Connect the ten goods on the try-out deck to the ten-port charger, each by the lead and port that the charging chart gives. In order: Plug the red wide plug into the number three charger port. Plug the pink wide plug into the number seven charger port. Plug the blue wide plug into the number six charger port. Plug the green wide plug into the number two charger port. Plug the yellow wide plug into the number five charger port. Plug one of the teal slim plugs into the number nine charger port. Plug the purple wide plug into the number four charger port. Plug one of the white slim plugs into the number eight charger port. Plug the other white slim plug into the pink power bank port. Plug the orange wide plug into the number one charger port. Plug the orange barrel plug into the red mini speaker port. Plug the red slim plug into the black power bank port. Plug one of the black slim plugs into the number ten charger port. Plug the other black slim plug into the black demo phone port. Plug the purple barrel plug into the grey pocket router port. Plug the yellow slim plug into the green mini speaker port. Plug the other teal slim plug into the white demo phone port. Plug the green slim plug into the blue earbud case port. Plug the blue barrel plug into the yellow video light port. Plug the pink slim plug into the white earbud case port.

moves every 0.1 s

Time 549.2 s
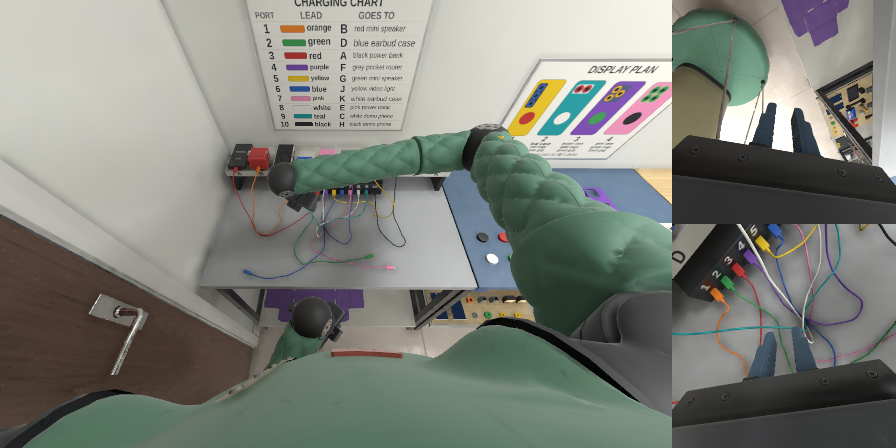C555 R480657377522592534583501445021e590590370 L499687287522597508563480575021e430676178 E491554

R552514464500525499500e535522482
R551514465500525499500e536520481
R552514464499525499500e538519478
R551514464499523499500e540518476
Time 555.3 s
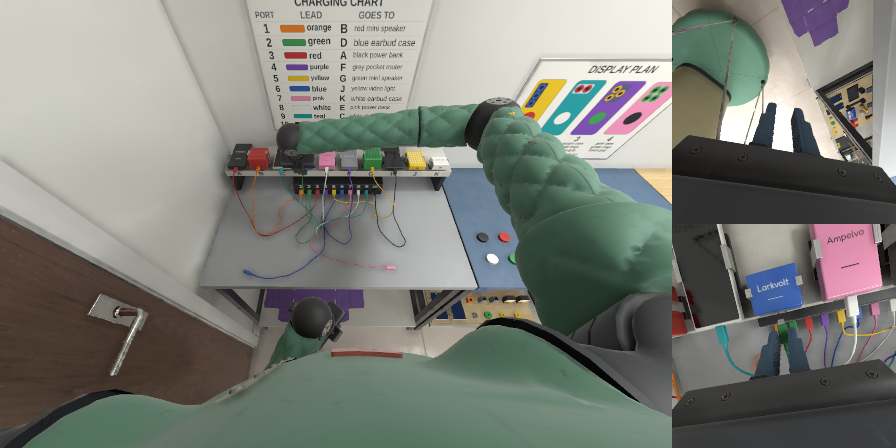C555 R468651417500592540600500500011e589577374 L499687287522597508563480575021e430676178 E491554

hold
hold
R499500501501500501500
R499500503501499501500
R500500504
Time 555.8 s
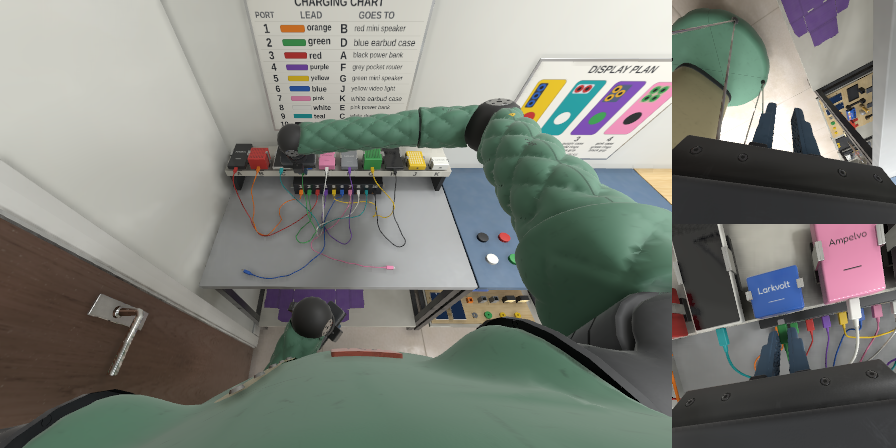C555 R468652418499591541600501501011e590577374 L499687287522597508563480575021e430676178 E491554

R500499504
R500498504
R499498505
R500499506
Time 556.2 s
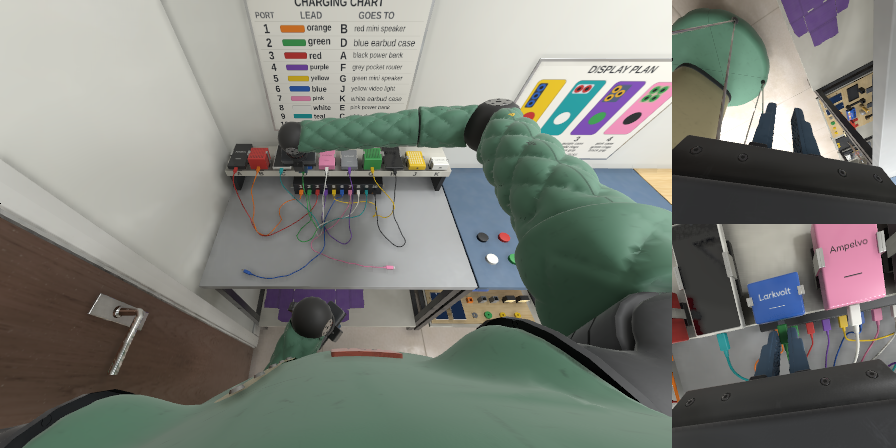C555 R468652420499592540600500501011e589577374 L499687287522597508563480575021e430676179 E491554

R500499507
R500499509
R499499509
R499499508
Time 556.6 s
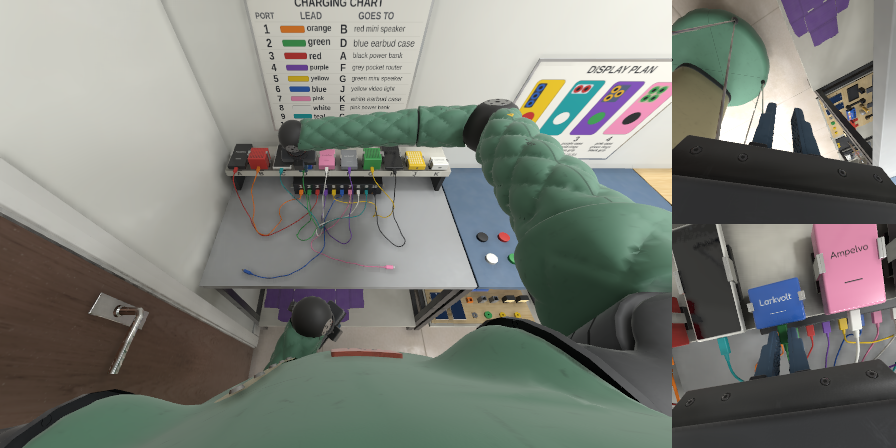C554 R468652422500592539600500501011e589577375 L498687287522597508563480575021e430676179 E491554

R499499505
R499499502
R499499499e498498501
R499499498502500500500
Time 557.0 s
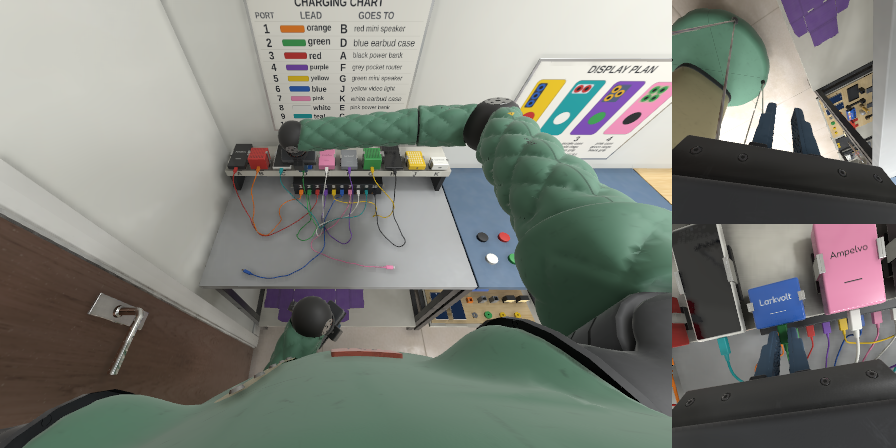C555 R468652421500591541600500500011e589577374 L498687287522597508563480575021e430676179 E491554

hold
hold
R499498498500500500510
hold
hold
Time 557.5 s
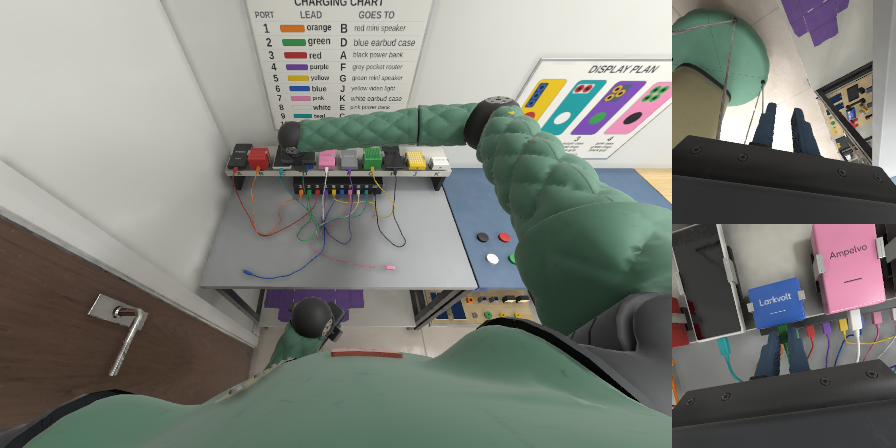C555 R468652421500591541600500500011e589576374 L499687287522597508563480575021e430676178 E491554

hold
hold
hold
R500497497
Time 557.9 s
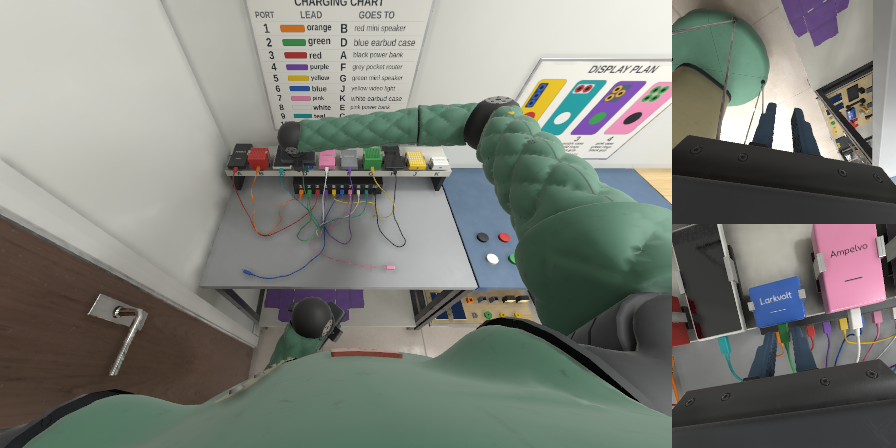C555 R468651421500591541600500500021e589576374 L499687287522597508563480575021e430676178 E491554

R500489485
R499482470500498500500
R497486454500493500500e507496499
R494496444500488500497e507500498
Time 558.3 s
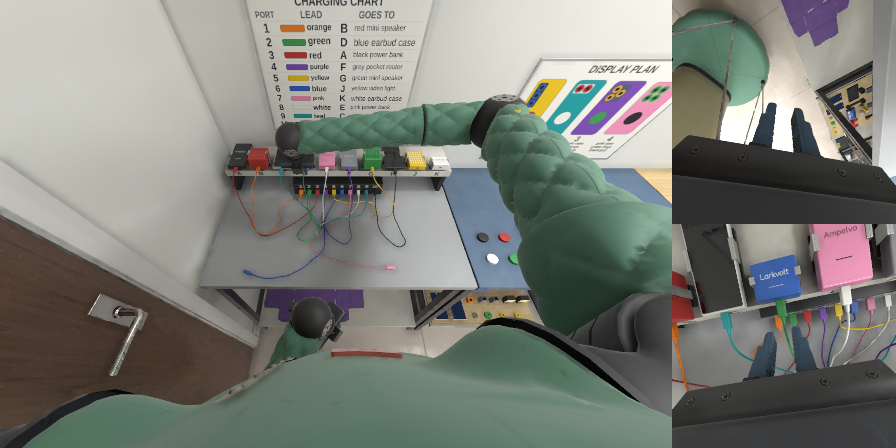C555 R468647409498591541600500505021e592574374 L499687287522597508563480575021e430676178 E491554

R486506442500483500500e499505499
R477513443500480500500e492510500
R471516445500477500500e485512501
R469516446500475500500e483510502
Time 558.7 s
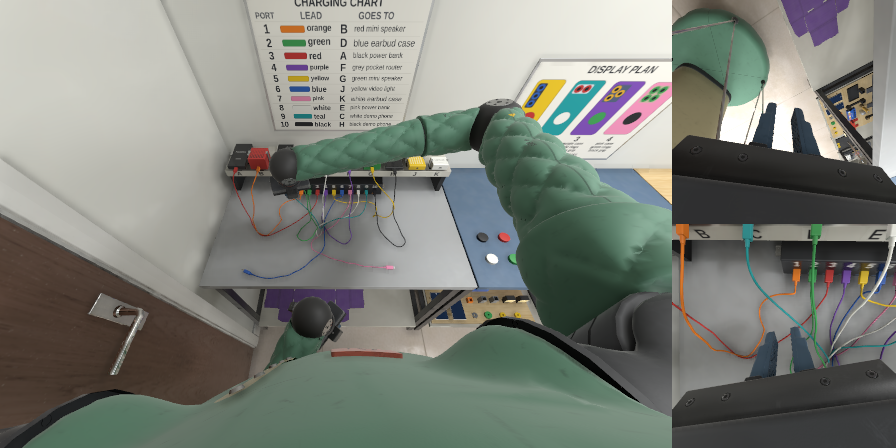C555 R459652386486591539595500533018e589578374 L499687287522597508563480575021e430676178 E491554

R469517446499474500500e480510502
R469517446499473500500e478510502
R469516447500473500500e475510502
R469517447500473500500e473510502
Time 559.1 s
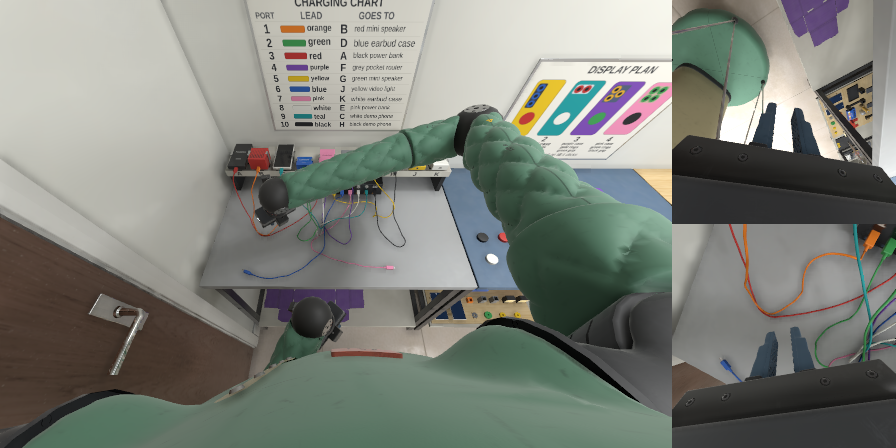C555 R447659363473591531575500566018e580581375 L499687287522597508563480575021e430676178 E491554

R469516447500474500500e470509502
R470517448499476500500e467509501
R471518450499479500500e466511500
R472519453500482500500e465514498
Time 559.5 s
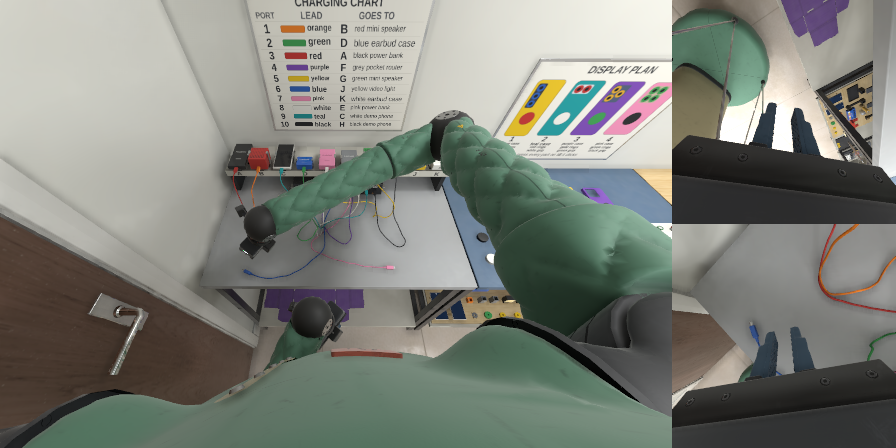C555 R434667341464591519547500588018e566585375 L499687287522597508563480575021e430676179 E491554

R480521464500487500500e473514497
R488520478500491500500
R495513489
hold
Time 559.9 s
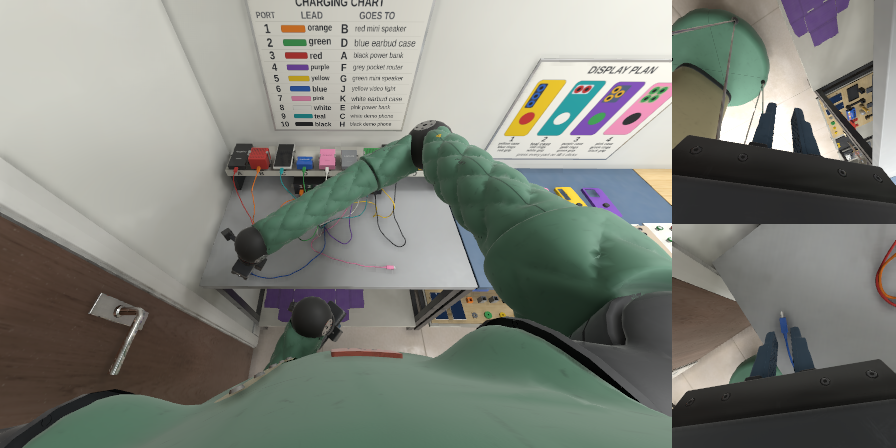C555 R428675331462591514534500594018e558591374 L499687287522597508563480575021e431676179 E491554

hold
hold
hold
hold
R501499500
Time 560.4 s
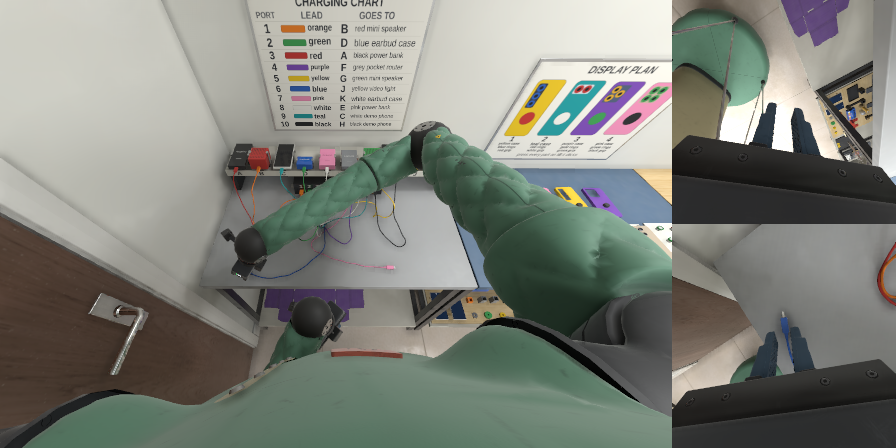C555 R428675331462591514534500594018e558591374 L499687287522597508563480575021e430676179 E491554

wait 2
R501498499
hold
R500500499
R496507500500502500500
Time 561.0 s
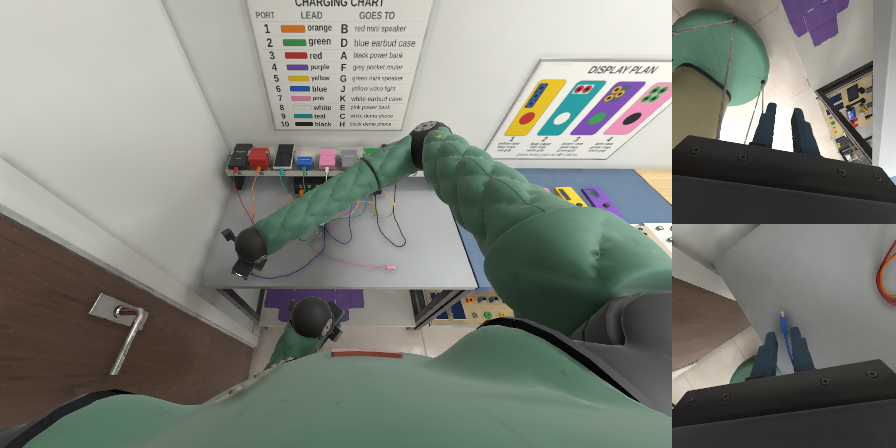C555 R428675331462591514534500594018e558591374 L499687287522597508563480575021e430676179 E491554

R493515501500504500500
R494518501500504500500
R496517501500503500500
R499513500e498508497
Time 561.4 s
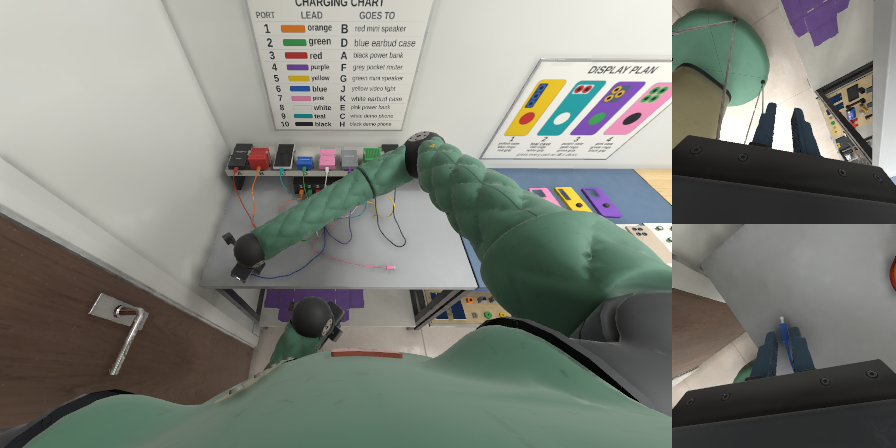C555 R425682331463591515539500592018e556597372 L499687287522597508563480575021e430676179 E491554

R500510500e499505498
R501504499e500503499
Re501502499
R501499499
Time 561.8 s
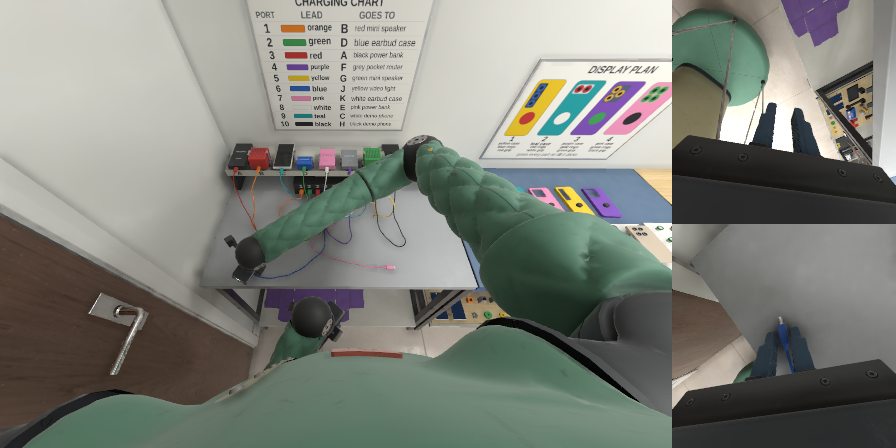C555 R425685332463591516539500592018e555598371 L499687287522597508563480575021e430676179 E491554

R500499499500501501481
hold
R501498499500500500500
R501498500
